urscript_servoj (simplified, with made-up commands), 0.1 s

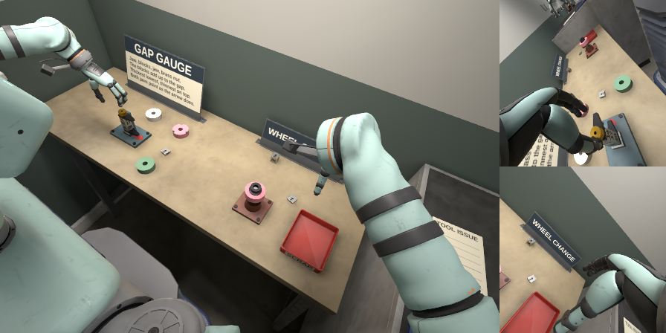R joints 79 89 -47 121 -129 94 -153, 486 -279 1094, 0 0 -100, 100 0 0, 81, tips 13 -10 103, 18 89 104, 3 90 105. L joints 33 99 -27 100 151 -74 -40, 440 394 981, 0 0 -100, -41 91 0, 47, tips 12 -10 105, 18 -69 106, 3 -70 105. Torso joints 223. Base. Camera 111 -298 1507, 55 30 -78, 56 -83 8
right: servoj([1.3849, 1.5620, -0.8254, 2.1182, -2.2510, 1.6361, -2.6765])
right: rq_move(0)
right: set_thumb([0.013, -0.010, 0.103])
right: set_index([0.018, 0.089, 0.104])
right: set_middle([0.003, 0.090, 0.105])
left: servoj([0.5725, 1.7253, -0.4754, 1.7407, 2.6270, -1.2881, -0.6918])
left: rq_move(107)
left: set_thumb([0.012, -0.010, 0.105])
left: set_index([0.018, -0.069, 0.106])
left: set_middle([0.003, -0.070, 0.105])
set_torso([0.223])
set_base([0.000, 0.000, 0.0000])

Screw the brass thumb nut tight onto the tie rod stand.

right: servoj([1.3852, 1.5600, -0.8266, 2.1164, -2.2523, 1.6365, -2.6771])
left: servoj([0.4735, 1.8779, -0.4312, 1.8109, 2.7611, -1.2232, -0.7801])
left: rq_move(98)
left: set_thumb([0.012, -0.008, 0.105])
left: set_index([0.018, -0.070, 0.106])
left: set_middle([0.003, -0.071, 0.105])
set_base([0.000, 0.000, 0.0001])
